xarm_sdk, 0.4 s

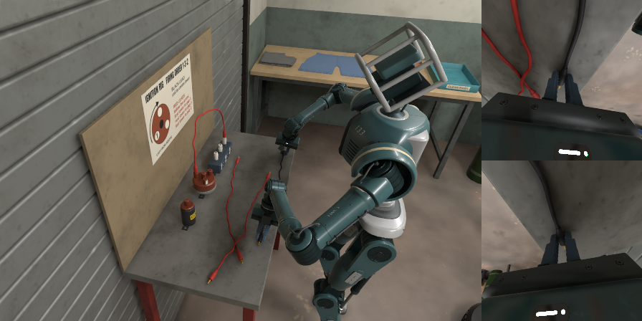R 393 -359 17, 13 -32 -94, 99 0 14, 15. L 395 223 17, 13 31 -94, -99 1 -14, 15. Base. Camera 274 1080 1012, 19 -78 -60, -97 -25 2
right.set_servo_cartesian([393.1, -359.4, 16.6, 171.7, 18.4, 87.3])
right.set_gripper_position(112)
left.set_servo_cartesian([395.3, 223.0, 16.7, -171.5, 18.2, -87.6])
left.set_gripper_position(112)
base.move(0.0, 0.0, 0.0)

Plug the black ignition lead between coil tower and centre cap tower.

right.set_servo_cartesian([397.3, -356.1, 26.7, 170.8, 16.7, 86.7])
right.set_gripper_position(1)
left.set_servo_cartesian([397.7, 221.0, 28.2, -170.9, 16.7, -87.2])
left.set_gripper_position(1)
base.move(-0.1, 0.0, 0.0)
